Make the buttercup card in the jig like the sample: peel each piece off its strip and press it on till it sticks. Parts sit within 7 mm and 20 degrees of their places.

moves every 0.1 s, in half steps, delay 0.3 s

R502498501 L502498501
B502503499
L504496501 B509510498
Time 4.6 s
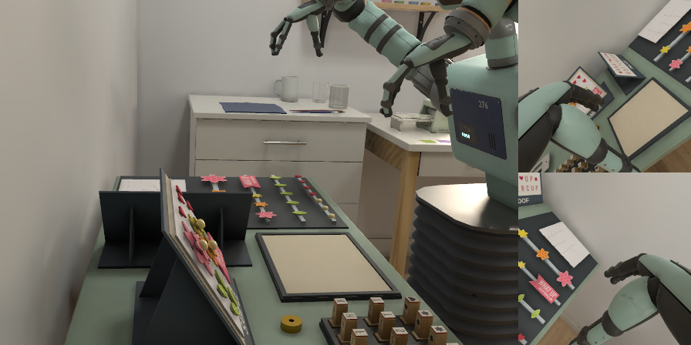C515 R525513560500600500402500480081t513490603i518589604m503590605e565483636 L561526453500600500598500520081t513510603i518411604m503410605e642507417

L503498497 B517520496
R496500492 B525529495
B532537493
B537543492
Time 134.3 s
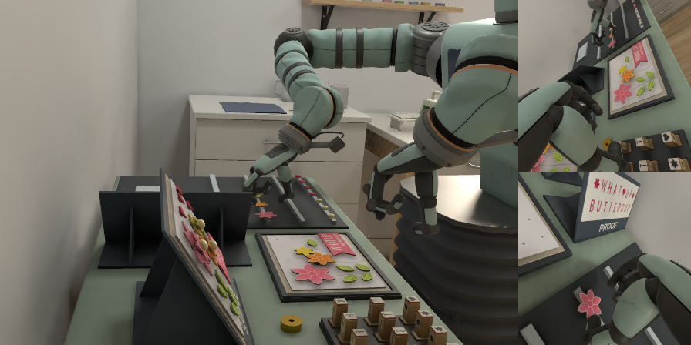C515 R509579491499600499408499461027t513512591i513567591m505537562e524512571 L542553399500600500559500419026t513487591i513435592m506464563e621484369

R500526503
R500526503
R502516501
R502508501
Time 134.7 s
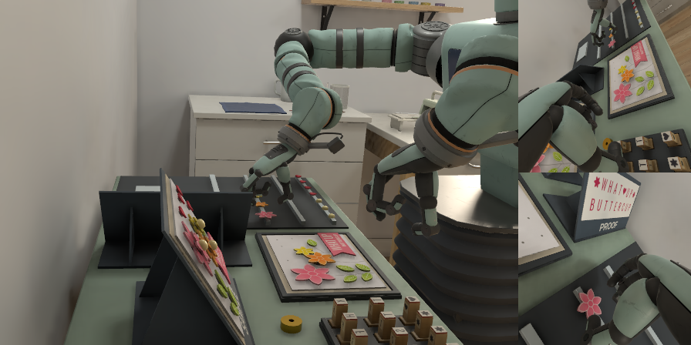C515 R509581491500600500408500461027t513512591i513567591m505537562e524514571 L542553398500600500559500419026t513487591i513435592m506464563e621484369

hold
hold
hold
Rt501506500i501495501
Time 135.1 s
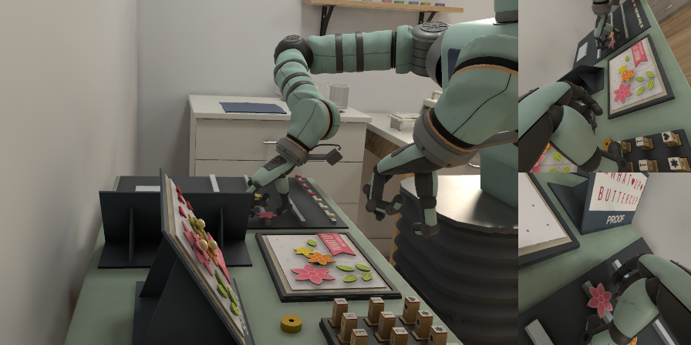C515 R509585491500600500408500461027t513512591i513567591m505537562e525516571 L542553398500600500559500419026t513487591i513435592m506464563e621484369

Rt501512500i501489501
Rt501509500i500493501
Rt500501499i500499499m500500499
Rt500500499i500500499m500500497
Rt500499499i500500499
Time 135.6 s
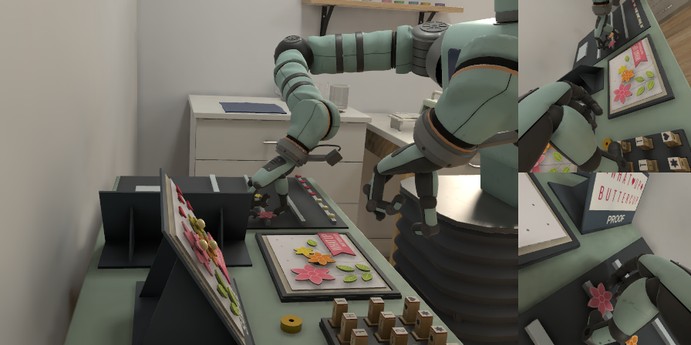C515 R509585491500600500408500461017t514519591i514560592m505537562e525516571 L542553398500600500559500419026t513487591i513435592m506464563e621484369

Rt500501500i500499500m500500497
Rt500502500i500498500m500500498
Rm500500498
Ri500498500m500500498
Rt500502500m500500499
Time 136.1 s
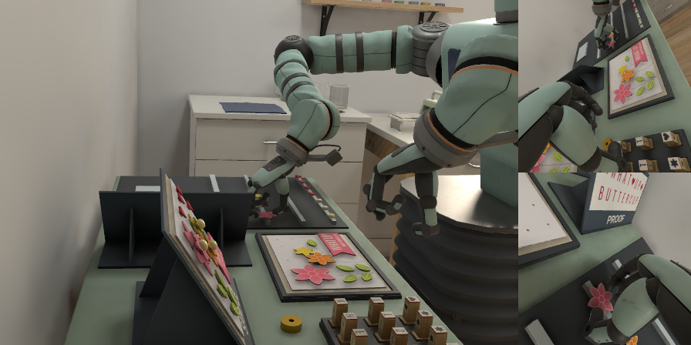C515 R509585491500600500408500461016t514520590i514559591m505537559e525516571 L542553398500600500559500419026t513487591i513435592m506464563e621484369

hold
R503490500t500502499i500498499
R508468494500498500500
R517458480500496500500
R529470451500494500500t500502500i500498500
R536486426500490500500
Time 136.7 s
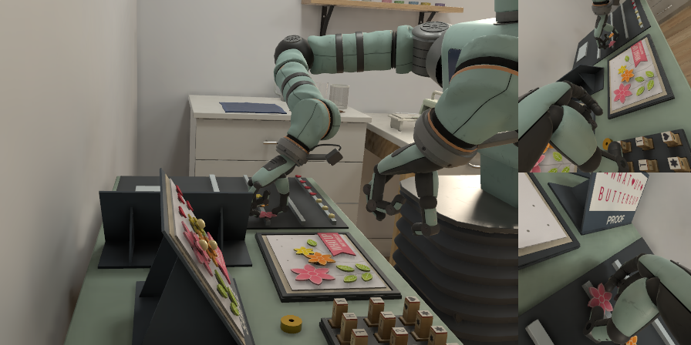C515 R509584490500600500408500461013t514521590i514558591m505537557e524515570 L542553398500600500559500419026t513487591i513435592m506464563e621484369

R531492417500488500500
R526496414499490502500e500506419
R521496413497490500500t500503499i500497499e504506417
R520496412498488499500
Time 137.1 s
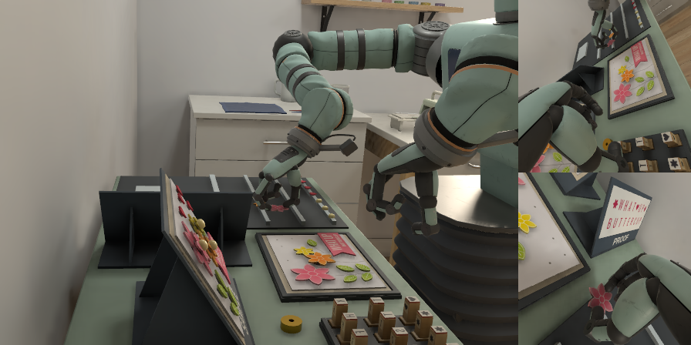C515 R514578480500600501410500456013t514521590i514557591m505537557e523513561 L542553398500600500559500419026t513487591i513435592m506464563e621484369

R518496413500488500500t501504499i501496499m500500499
R516496414499490502500
R514498412497490500500m500501498
R513498414497488500500t500505499
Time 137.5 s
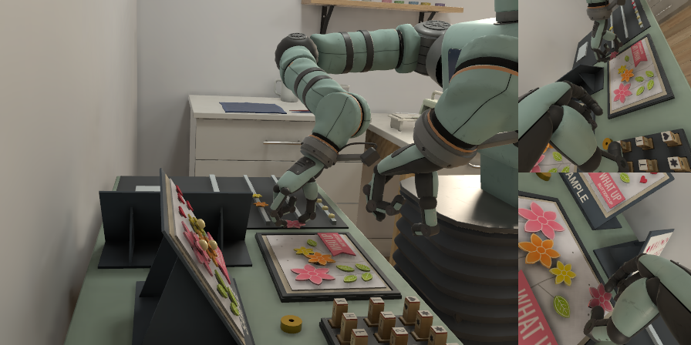C515 R519578461501600501414501449013t514522591i514557592m505537557e524514543 L542553398500600500559500419026t513487591i513435592m506464563e621484369

R510502420499488502500
R507510436497490503500
R504520464
R502524488
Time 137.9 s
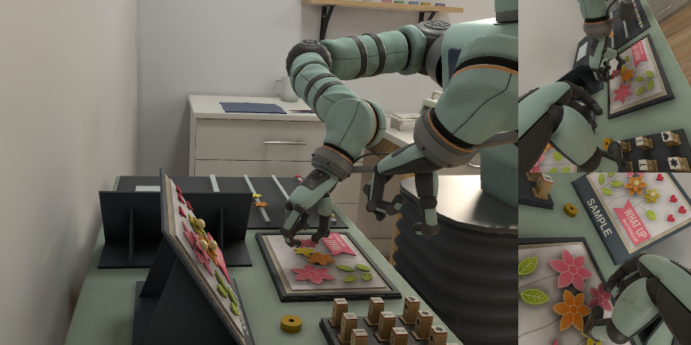C515 R523578439501600501419501441013t515522591i515557592m505538555e531518523 L542553398500600500559500419026t513487591i513435592m506464563e621484369

R501520498t500504498m500500499
R502512501t500503499i500497499m500499500e504504495
Rm500499501
Rm500499502
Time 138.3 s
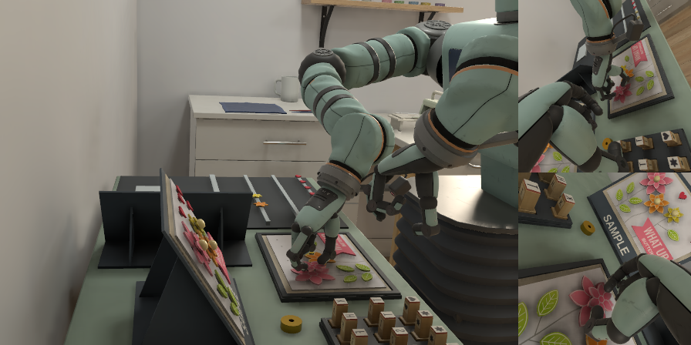C515 R524583431500600500421500439013t514522591i515557592m505538555e535522518 L542553398500600500559500419026t513487591i513435592m506464563e621484369

hold
hold
Rt500502500i500498500
Rt500501500i500499500
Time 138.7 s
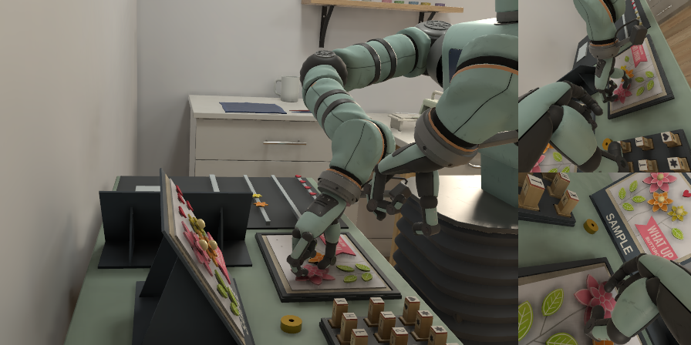C515 R524584431500600500421499439012t514522590i514557591m505537556e535521518 L542553398500600500559500419026t513487591i513435592m506464563e621484369

Rt500499500i500501500m500500499
Rt500498500i500502500
Rt500497500i500503500
Rt499496500i499503500
Rt499494501i499506501m500500502
Ri499507501m500500504
Rt500496501m500500505
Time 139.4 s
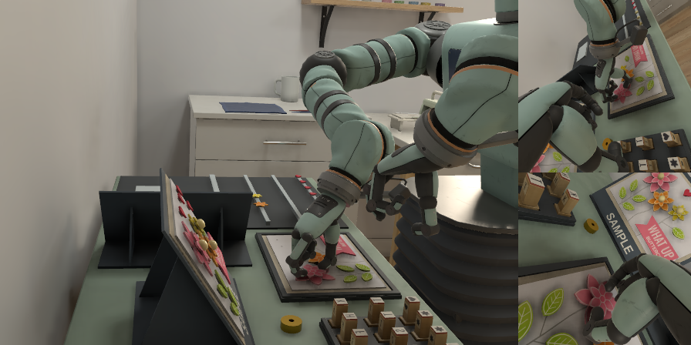C515 R524584431500600500421499439016t514519590i514558591m505537555e535521518 L542553398500600500559500419026t513487591i513435592m506464563e621484369

Rt500497500i499505501m500500504
Rt500497500m500500503
Rm500500502
R500496503t500502500i500498500m500500501
